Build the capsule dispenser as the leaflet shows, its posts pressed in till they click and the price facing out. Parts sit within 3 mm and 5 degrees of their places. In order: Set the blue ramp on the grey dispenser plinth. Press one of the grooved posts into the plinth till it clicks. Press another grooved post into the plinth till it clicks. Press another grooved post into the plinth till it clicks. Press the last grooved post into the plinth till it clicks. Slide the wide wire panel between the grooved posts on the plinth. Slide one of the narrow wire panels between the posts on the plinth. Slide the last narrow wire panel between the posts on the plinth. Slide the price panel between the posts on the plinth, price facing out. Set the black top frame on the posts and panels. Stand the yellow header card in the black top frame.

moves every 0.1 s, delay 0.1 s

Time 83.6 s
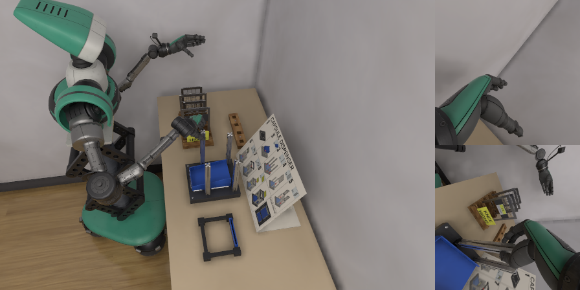C549 R486745474552585514475500597015t516530624i524561625m506560625r490543556l478541551e411719390 L476711593590505457458530414096t515512623i521394624m504394625r487393622l472396602e362772572

hold
hold
R500500500
R500502499
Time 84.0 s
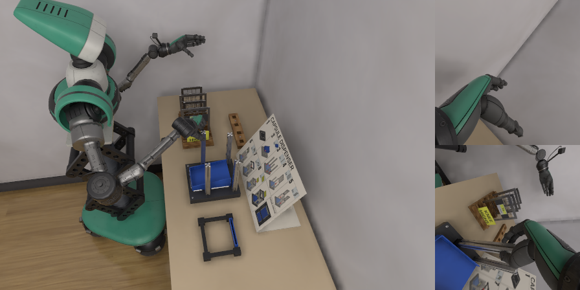C549 R486745474551585514474500597015t516530624i524561625m506560625r490543556l478541551e411720390 L476711593590505457458530414096t515512623i521394624m504394625r487393622l472396602e362772572

R500504499
R500504500
R500505500
R500505500
